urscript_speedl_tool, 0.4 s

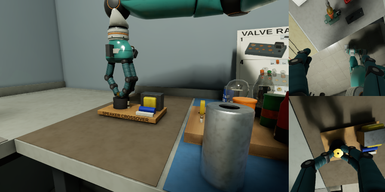R -75 77 433, -1 100 0, 85 1 -52, 14, tips 0 -15 145, 12 17 146, -12 16 146. L -440 -149 -89, 0 100 0, 82 0 57, 126, tips 0 75 145, 12 -74 147, -12 -74 147. Base. Head -34 12. Camera 144, 0 21 98, 100 0 0

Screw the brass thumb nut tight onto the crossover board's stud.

speedl(in_tool([0.006, 0.002, 0.001, -0.01, 0.01, 2.12]), a=5) # right
rq_move(255) # right
set_thumb([0.000, 0.000, 0.000]) # right
set_index([0.000, 0.000, 0.000]) # right
set_middle([0.000, 0.000, 0.000]) # right
speedl(in_tool([0.000, 0.000, 0.000, 0.00, 0.00, 0.00]), a=5) # left
rq_move(0) # left
set_thumb([0.000, 0.000, 0.000]) # left
set_index([0.000, 0.000, 0.000]) # left
set_middle([0.000, 0.000, 0.000]) # left
set_base([0.000, 0.000, 0.000])
set_head([0.00, 0.00])
